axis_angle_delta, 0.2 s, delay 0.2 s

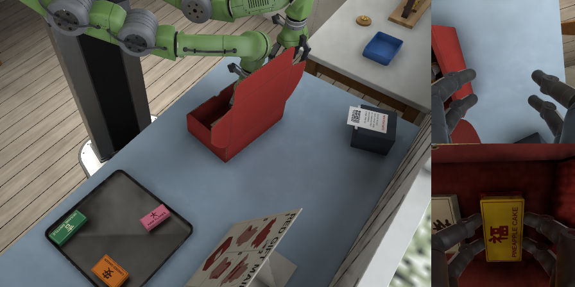R 440 270 41, 0 0 -100, -16 99 0, 45, tips 18 -31 146, 18 31 146, -18 31 146, -18 -30 147. L 415 440 127, 0 0 -100, 0 100 0, 68, tips 19 42 147, 18 -41 147, -18 -42 147, -18 42 147. Base. Camera 1072 -293 976, -49 34 -80, 56 83 1

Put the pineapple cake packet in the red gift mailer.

right position: 0.1 -0.1 0.1; gripper: 4.5; thumb: 0.0 -0.1 0.0; index: 0.0 0.0 0.0; middle: 0.0 0.0 0.0; ring: 0.0 0.0 0.0
left rotation: 0.91 0.41 -0.02 0.1; gripper: 6.8; thumb: 0.0 0.0 0.0; index: 0.0 0.0 0.0; middle: 0.0 0.0 0.0; ring: 0.0 0.0 0.0
base: 0.0 0.0 0.0
